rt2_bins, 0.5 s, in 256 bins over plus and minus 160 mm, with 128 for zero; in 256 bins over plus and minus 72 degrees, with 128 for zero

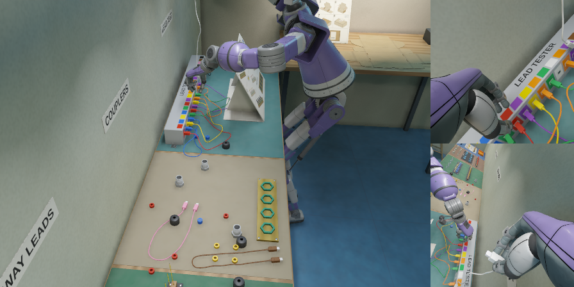R 498 -18 584, 1 0 -100, 41 91 1, 8, tips 15 34 125, 24 56 125, 7 56 126, -10 43 56. L 503 240 153, 2 -1 -100, -94 33 -3, 20, tips 15 -29 124, 24 -65 125, 6 -65 126, -10 -40 66. Base. Camera 269 1699 966, 8 -79 -60, -100 -10 -1

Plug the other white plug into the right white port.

0 128 128 128 128 128 128 255 129 129 128 128 128 128 128 128 128 128 128 128 128 128 128 128 128 128 199 128 128 128 128 128 128 128 128 128 128 128 128 121 160 140
